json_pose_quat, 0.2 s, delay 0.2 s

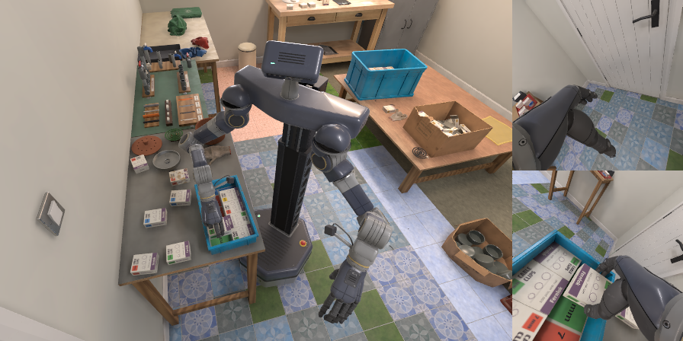R 413 -64 92, 0 -1 -100, 58 81 -1, 66, tips 15 7 124, 23 89 125, 6 89 125, -10 43 56, -22 42 51. L 463 425 265, 10 -15 -98, -98 -21 -7, 96, tips 15 12 123, 21 -106 124, 4 -106 125, -13 -107 122, -28 -104 102. Base. Camera 789 390 1070, -55 -38 -74, -59 81 1
{"right": {"position": [0.413, -0.064, 0.092], "rotation": [0.000, 0.306, 0.952, -0.003], "gripper": 0.066, "thumb": [0.015, 0.007, 0.124], "index": [0.023, 0.089, 0.125], "middle": [0.006, 0.089, 0.125], "ring": [-0.010, 0.043, 0.056], "little": [-0.022, 0.042, 0.051]}, "left": {"position": [0.463, 0.425, 0.265], "rotation": [0.027, 0.773, -0.628, 0.088], "gripper": 0.096, "thumb": [0.015, 0.012, 0.123], "index": [0.021, -0.106, 0.124], "middle": [0.004, -0.106, 0.125], "ring": [-0.013, -0.107, 0.122], "little": [-0.028, -0.104, 0.102]}, "base": [0.000, 0.000, 0.000]}

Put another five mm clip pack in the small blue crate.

{"right": {"position": [0.416, -0.066, 0.049], "gripper": 0.051, "thumb": [0.015, 0.025, 0.123], "index": [0.023, 0.080, 0.125], "middle": [0.006, 0.080, 0.124], "little": [-0.021, 0.042, 0.051]}, "left": {"position": [0.463, 0.426, 0.265], "rotation": [0.026, 0.773, -0.628, 0.088]}}
